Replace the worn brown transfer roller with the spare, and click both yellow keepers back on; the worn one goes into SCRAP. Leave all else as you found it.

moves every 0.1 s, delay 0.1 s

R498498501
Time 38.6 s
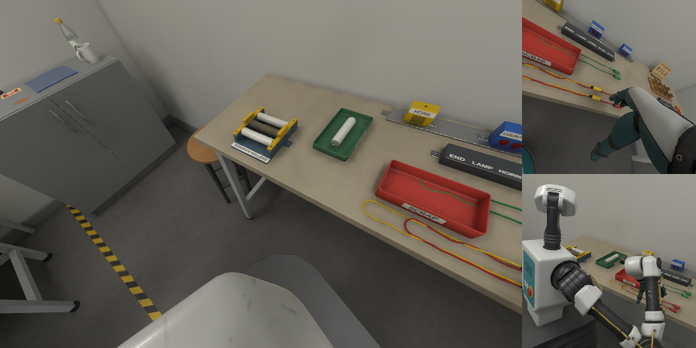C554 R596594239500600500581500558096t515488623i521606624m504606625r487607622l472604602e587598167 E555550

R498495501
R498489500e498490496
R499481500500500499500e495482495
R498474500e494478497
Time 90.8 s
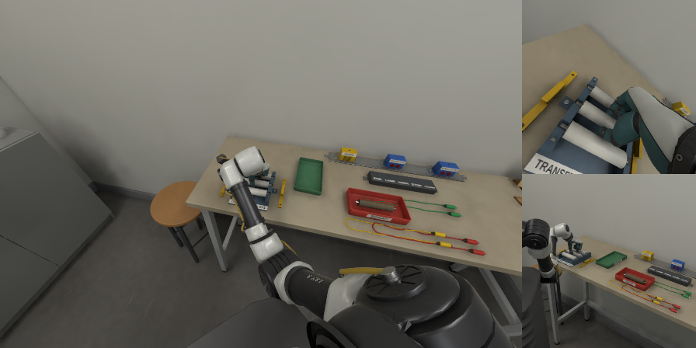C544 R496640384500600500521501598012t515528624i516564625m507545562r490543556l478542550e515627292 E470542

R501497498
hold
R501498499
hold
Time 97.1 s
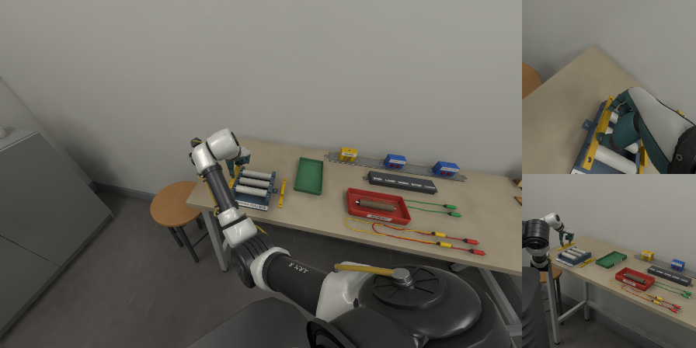C544 R479629388500600500522500598029t515516624i515575625m506545563r490542556l478541551e500617297 E470542

R501504499
hold
hold
hold
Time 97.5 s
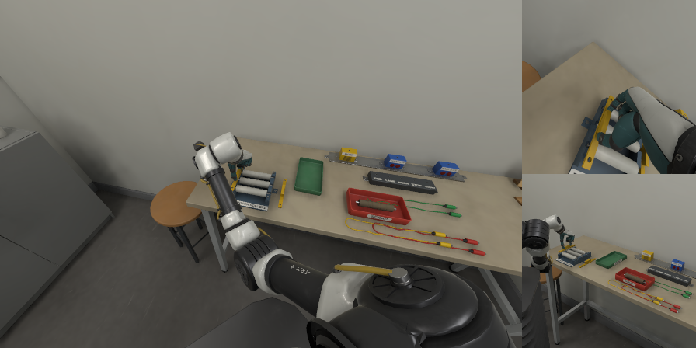C544 R480631387500600500522500598030t515516624i515575625m506545562r490542556l478542551e501618296 E470542

R500500499
R500501499
R500502498
R500503498
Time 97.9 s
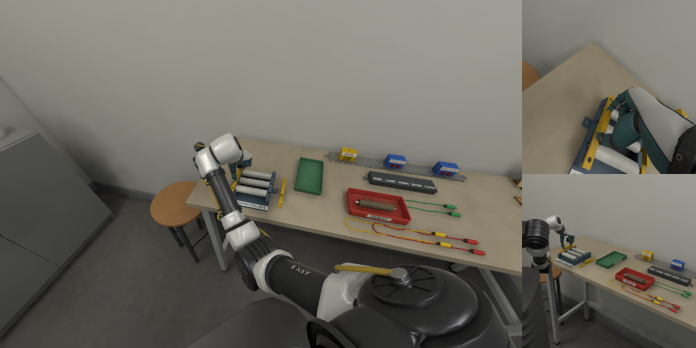C544 R480632388500600500522500598030t515516624i515575625m506545562r490542556l478542551e501618296 E470542

R499503499
R499503499
hold
hold
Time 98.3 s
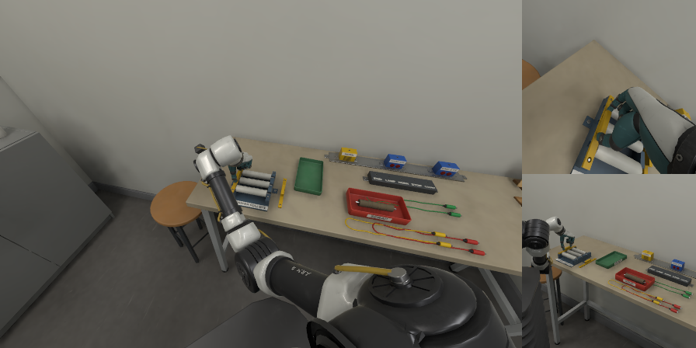C544 R480634388500600500522500598030t515516624i515575625m506545562r490542556l478542551e502619296 E470542

R500505499
R500510499
R500513498
R500517498
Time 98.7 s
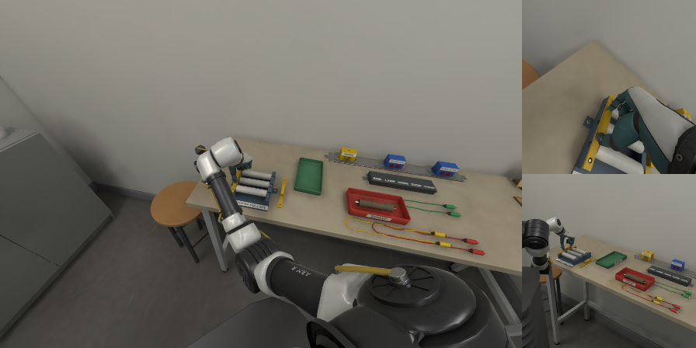C544 R480635388499600501522499597030t515515624i515574625m506545562r490542556l478542551e502619296 E470542

R500518499
R500519499
R500519498
R500518498
R500513498
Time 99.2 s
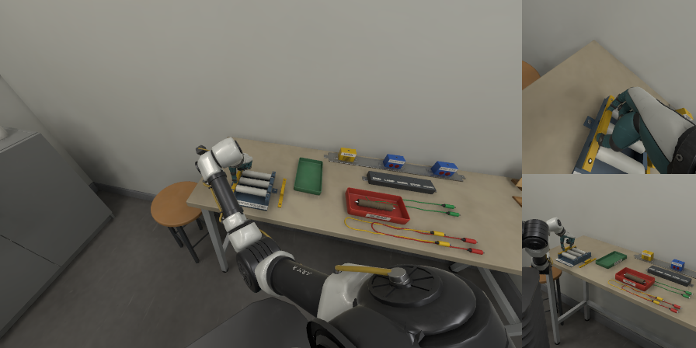C544 R480635389498600501522500597030t515514624i515574625m506545562r490542556l478542551e502619298 E470542

R500507498
R500502498
R500498498
R500496498
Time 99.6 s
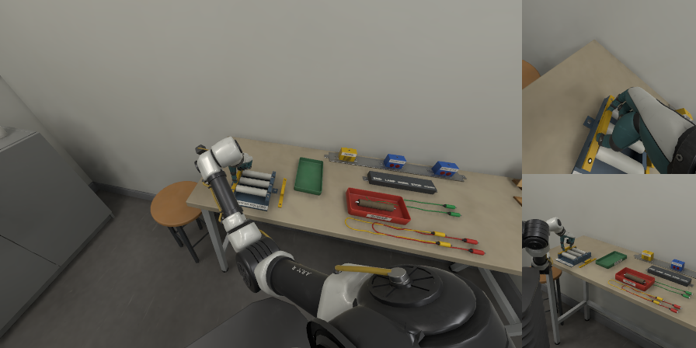C544 R480635388499600500522500598030t515514624i515574625m506545562r490542556l478542551e502619296 E470542

R500495498
hold
hold
Rt500512498i501489498
R500497499t500504500i500496500
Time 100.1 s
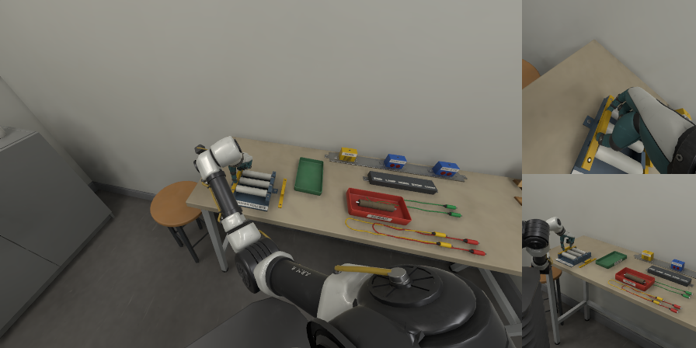C544 R480635387500600500522500598030t516515625i515575625m506545562r490542556l478542551e502619295 E470542

Rt500499500i500501500
Rt500497500i500503500
Rt500495500i500505500
R500497498t500492500i500510500m500499505r500500503l500498504
R503492497t500495500i500508500m500498507r500499504l500499503
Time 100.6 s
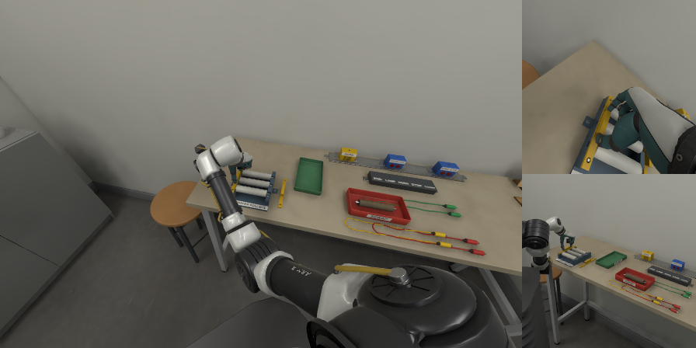C544 R480634388500600500522500598037t516511625i515579625m506545562r490542556l478542551e502619296 E470542

R509487496m500499508r500498507l501498506
R522487494t500501500m500500506r500500504l500500503
R534491491m500500505r500500504l500500503
R544495488t499501500r500500502l500500502
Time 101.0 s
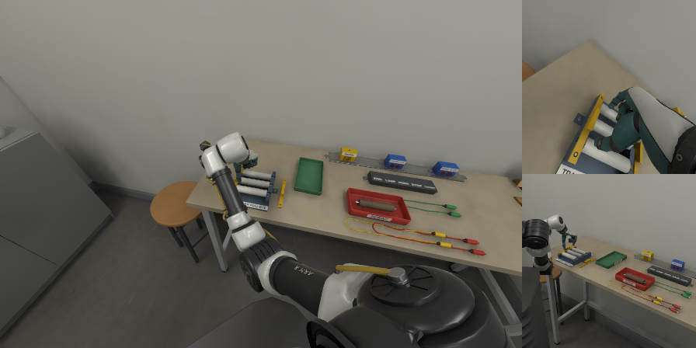C544 R487630386500600500522500598043t516507625i515586625m506544572r490541562l478540556e504620296 E470542

R548498487r500500502
R549499487r500500502
R548498487l500500501
R543498488r500499501
